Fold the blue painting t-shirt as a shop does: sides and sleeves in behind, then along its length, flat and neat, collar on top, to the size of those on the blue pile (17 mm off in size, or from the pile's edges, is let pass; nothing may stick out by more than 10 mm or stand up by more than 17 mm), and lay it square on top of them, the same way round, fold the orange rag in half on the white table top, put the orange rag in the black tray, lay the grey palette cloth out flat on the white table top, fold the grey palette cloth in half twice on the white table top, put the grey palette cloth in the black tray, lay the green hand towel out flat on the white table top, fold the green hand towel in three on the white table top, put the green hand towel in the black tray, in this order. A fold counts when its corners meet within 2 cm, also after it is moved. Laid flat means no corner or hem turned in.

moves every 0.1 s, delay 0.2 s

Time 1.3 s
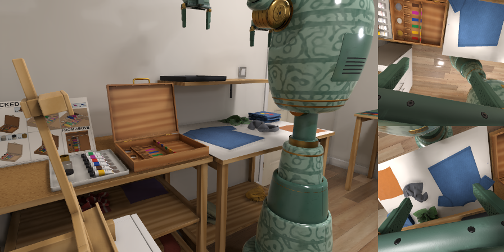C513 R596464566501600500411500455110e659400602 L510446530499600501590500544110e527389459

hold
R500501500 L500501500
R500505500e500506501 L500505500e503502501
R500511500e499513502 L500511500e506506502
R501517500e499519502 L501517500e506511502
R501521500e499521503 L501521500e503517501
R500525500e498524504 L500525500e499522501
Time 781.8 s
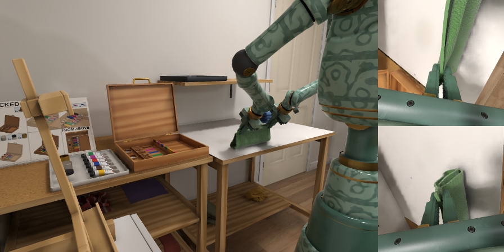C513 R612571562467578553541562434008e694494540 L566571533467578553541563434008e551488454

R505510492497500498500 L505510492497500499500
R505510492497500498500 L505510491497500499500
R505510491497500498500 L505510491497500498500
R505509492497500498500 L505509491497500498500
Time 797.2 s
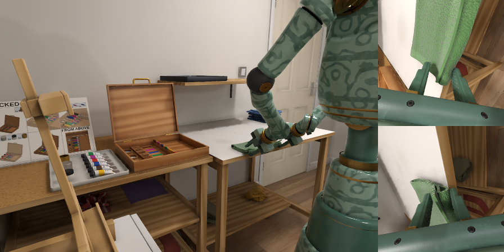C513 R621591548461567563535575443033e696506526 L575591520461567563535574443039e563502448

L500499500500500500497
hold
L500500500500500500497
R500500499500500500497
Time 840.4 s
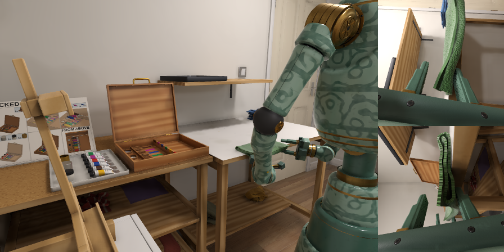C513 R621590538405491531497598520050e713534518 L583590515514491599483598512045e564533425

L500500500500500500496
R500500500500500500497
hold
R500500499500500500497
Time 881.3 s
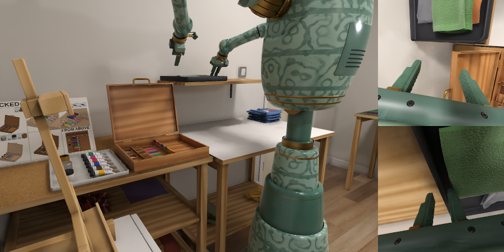C513 R541503644470583546416500446024e623433595 L483479572478567571519574436070e495406469

hold
R500500499
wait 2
R500500499
R500501499
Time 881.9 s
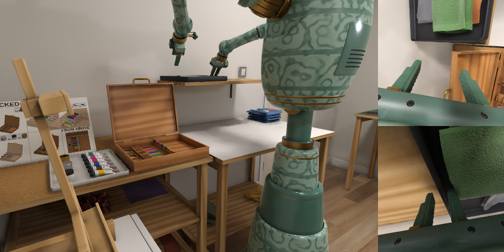C513 R541504644470583547416500446024e622435595 L483479572478567571519574436070e495406469

R499502499
hold
R499501500
R499500502
R499499502
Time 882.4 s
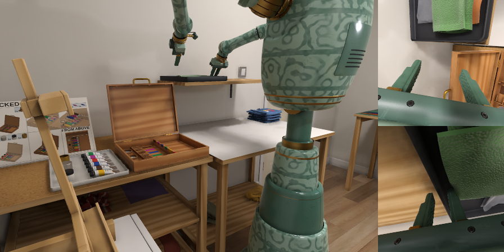C513 R541505644470583546416500446024e622435595 L483479572478567571519574436070e495406469

R498499502
R498499503
R499499503
R499499502
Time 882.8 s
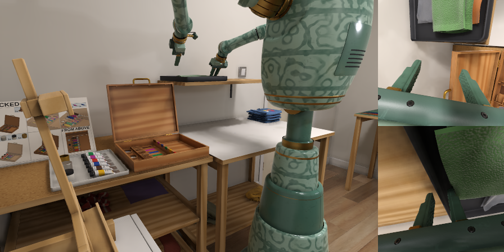C513 R540505645470583546416500446024e621436594 L483479572478567571519574436070e495406469

R499500502
R499500501
hold
hold
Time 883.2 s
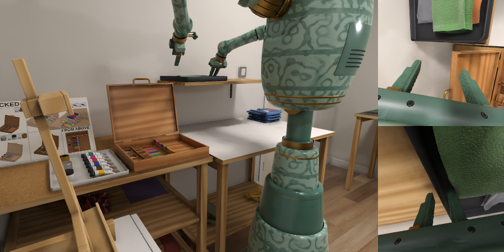C513 R539505646470583546416500446024e620438593 L483479572478567571519574436070e495406469

hold
R501497500
R501495500
R501494500
R502494500
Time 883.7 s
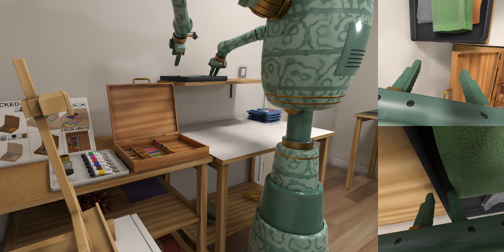C513 R539505646470583546416500446024e619438593 L483479572478567571519574436070e495406469

R502494501
R502494501
R502492499
R502490497
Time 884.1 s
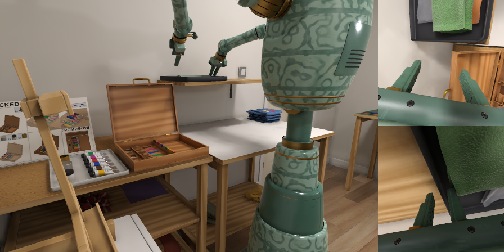C513 R540502647470583546416500446024e620436594 L483479572478567571519574436070e495406469

R502490497
R502490497e503488501
R503489497
R503490497
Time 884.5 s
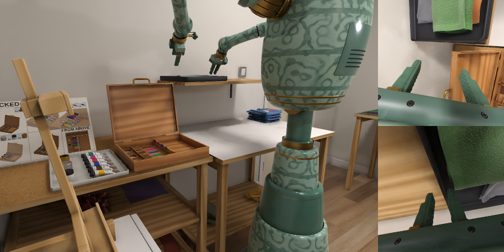C513 R540499646470583547416500446024e622433595 L483479572478567571519574436070e495406469

R502493498
hold
hold
hold
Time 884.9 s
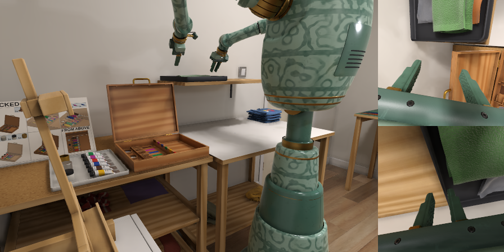C513 R541495645470583547416500446024e623429596 L483479572478567571519574436070e495406469

R500488499500500500540
R500477498501499500540
R503480494503494497540
R505491488506488493540
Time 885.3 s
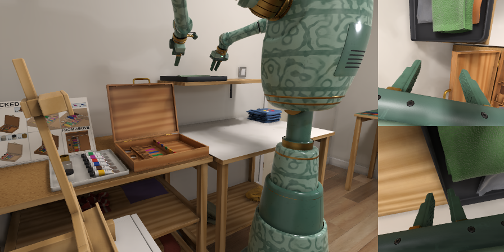C513 R541492645470583547416500446024e624428596 L483479572478567571519574436070e495406469

R506497486507485491540
R505498486507485490528
R505498485507485490500
R505497485508485491500
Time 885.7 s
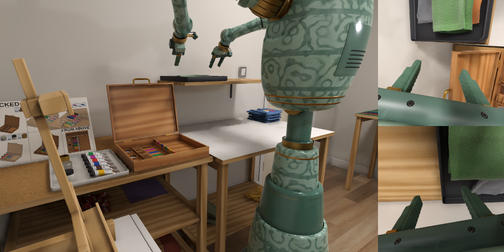C513 R543488640470582548427513432085e627422597 L483479572478567571519574436070e495406469

R506497485508485491500
R506497485507485491500e504488499
R506498485507485490500
R505497485507485491500
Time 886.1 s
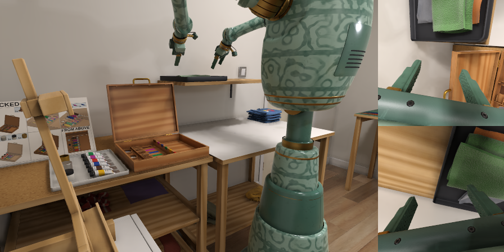C513 R545487634470580551447531421090e629418597 L483479572478567571519574436070e495406469

R505497485507485491500
R505497486507486491500
R506497486507486491500
R505497485507485491500
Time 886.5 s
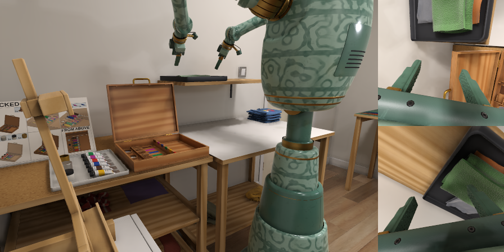C513 R547486628469579553471545416090e631414597 L483479572478567571519574436070e495406469

R505498485507485490500
R505497485508485490500e505499502
R505497485508485491500e506500503
R505498485507485491500
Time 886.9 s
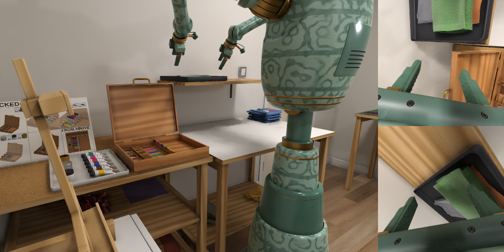C513 R550485622468577555497557418090e633411596 L483479572478567571519574436070e495406469

R506497485507485491500
R506497485507485491500
R505497485507485491500
R505499485507487491500
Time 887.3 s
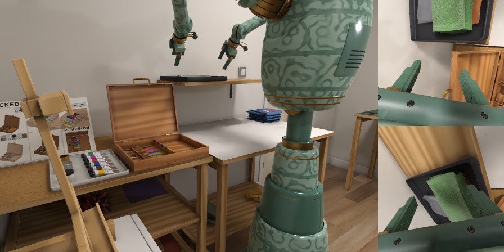C513 R552484615465576555523564427090e635409597 L483479572478567571519574436070e495406469

R505511486505492494500
R505523486
R505529486
R505528488
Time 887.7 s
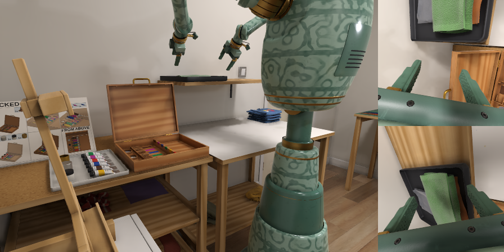C513 R554486610464574556541567438090e634408596 L483479571478567571519574436070e495406469

R503524494
R500519500e498519505
R498516504e501523507
R498516505e500520505
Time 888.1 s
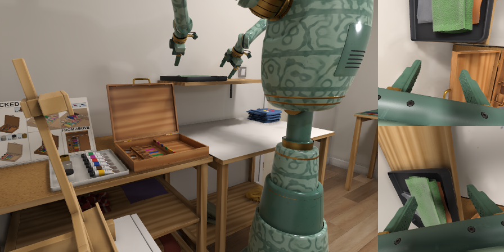C513 R555498606464574556541567438090e631414597 L483479571478567571519574436070e495406469

R498516505
R498515504
R499509502
hold
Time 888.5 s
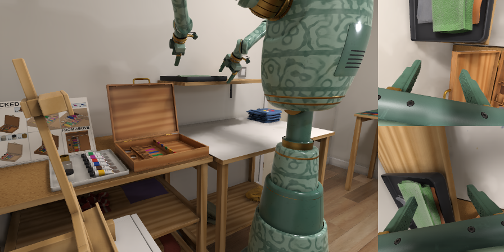C513 R554505608464575556541567437090e630422599 L483479572478567571519574436070e495406469

R500500500
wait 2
R500502500
R500504501
R500506501
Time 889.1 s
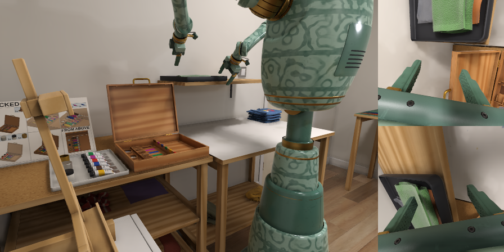C513 R554507608464575556540567437090e630424599 L483479572478567571519574436070e495406469

R499506501
R499506501
R500505501
R499504501
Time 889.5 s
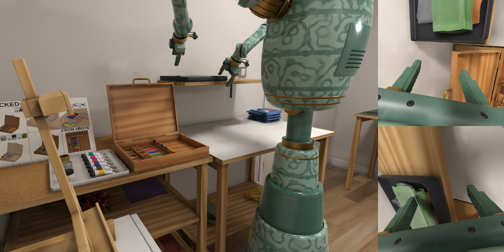C513 R554509609464575556540567437090e629426599 L483479572478567571519574436070e495406469

R499503502e503509503
R499502502e506511504
R499502503e505509503
R498501503e501506501
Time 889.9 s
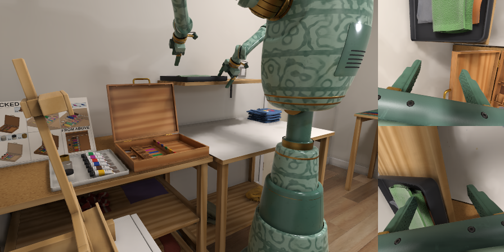C513 R553511609464575556541567437090e629429599 L483479571478567571519574436070e495406469

R499501502
R499501502
R499500502
R499501502
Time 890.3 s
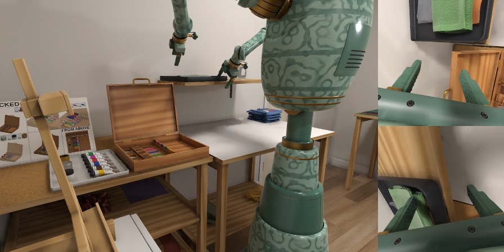C513 R552512611464575556541567437090e630432600 L483479572478567571519574436070e495406469

R498501502
R498501502
R499500502
hold
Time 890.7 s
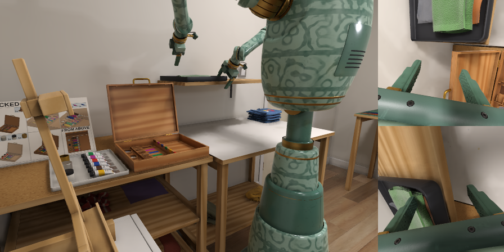C513 R552512612464575556540567437090e630433600 L483479572478567571519574436070e495406469

hold
hold
hold
R501497499
R501495498
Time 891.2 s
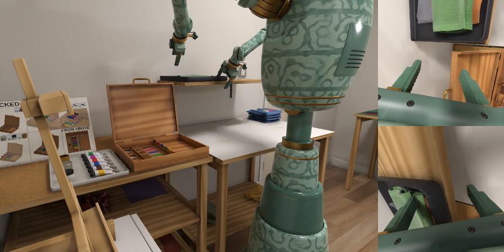C513 R551513612464575556540567437090e630433600 L483479572478567571519574436070e495406469

R502493497
R502493496
R503491495
R504488494
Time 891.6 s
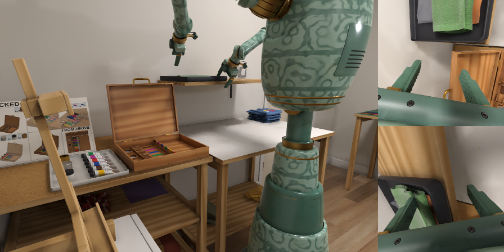C513 R552510612464574556540567437090e630432600 L483479572478567571519574436070e495406469

R505487493
R506486492
R505483493
R504479494
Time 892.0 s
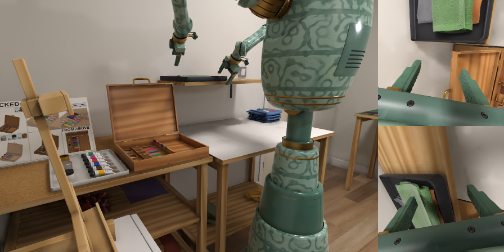C513 R554506609464575556540567437090e632428600 L483479572478567571519574436070e495406469

R504478494
R503477495
R500477500
R498476506e505483498
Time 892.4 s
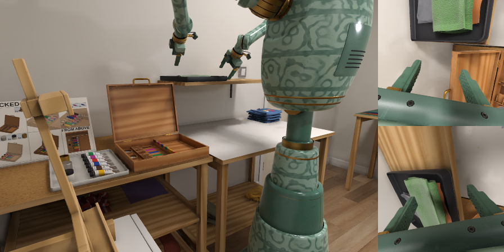C513 R555497606464574556540567438090e634422600 L483479572478567571519574436070e495406469

R496475509
R496477508
R498486505
hold
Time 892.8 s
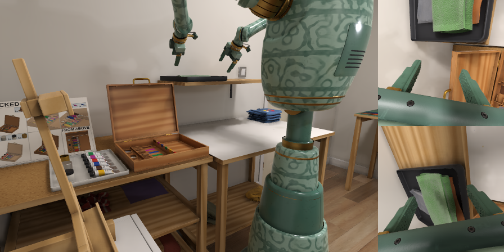C513 R554487609464575556541567437090e636415600 L483479572478567571519574436070e495406469

R500499500
hold
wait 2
R501499499e502501500 L501498500e500503498
Re503503500 Le501505496
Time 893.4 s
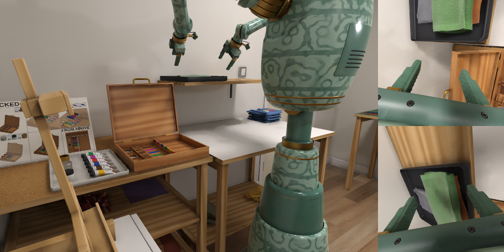C513 R554484610464575556541567437090e637414599 L483479572478567571519574436070e495406469

Re503505499 L500499499e502507496
R500498500e504505499 Le502507495
Re504507499 Le502509495
Re504508499 Le503510495
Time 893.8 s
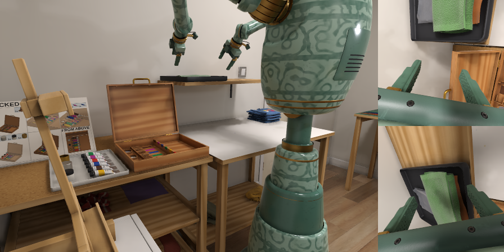C513 R554484610464575556541567437090e637415599 L483478571478567571519574436070e496408468

Re504509499 Le503511495
Re504509499 Le503511495
Re504508499 Le503511496
Re503508499 Le503511496
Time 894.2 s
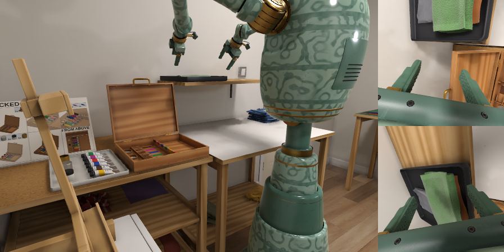C513 R554484610464575556541567437090e639418599 L483478571478567571519574436070e497413466

Re503507499 Le502510497
R500500499e502507499 L500500500e501508498
Re502505500 Le501506499
R500501500
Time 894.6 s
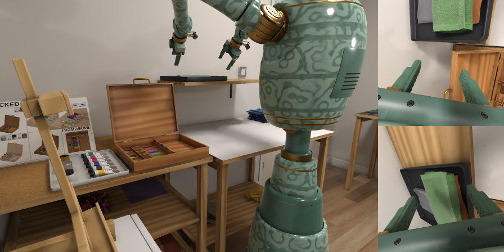C513 R554484610464574556541567438090e640422598 L483478571479567571519574436070e498417464

L501500500
hold
hold
R500500500498499500494
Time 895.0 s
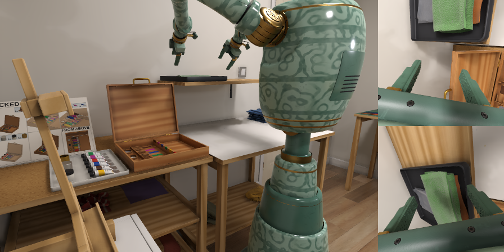C513 R554484610464574556541567438090e641423598 L483478571478567571519574436070e498419464

R498502503493498501500
R495504507487496503494
R493504508485495503500
R493503508484495503494
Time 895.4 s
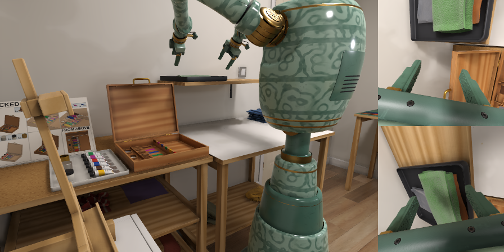C513 R553485610462578550541563434079e642425599 L483478571479567571519574436070e498419464

R493503508484495504500
R493503508485495504494
R494503508485496503500
R494503507484495503494
